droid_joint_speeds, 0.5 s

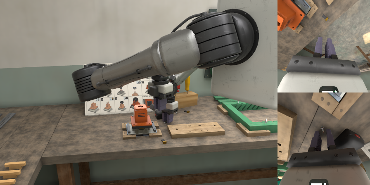R joints 77 27 -123 84 80 -51 -31, 509 -166 18, 0 0 -100, 100 10 0, 19. L joints 67 22 -89 114 67 -92 1, 390 20 179, 0 0 -100, -100 0 0, 12. Torso joints 485. Base. Camera -254 717 564, 70 -63 -32, -67 -74 -2

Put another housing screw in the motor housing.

[-0.03, 0.00, 0.01, -0.02, -0.03, 0.01, 0.01, 1.00, 0.00, 0.00, 0.00, 0.00, 0.00, 0.00, 0.00, 0.87, 0.000, 0.000, 0.000, 0.000]
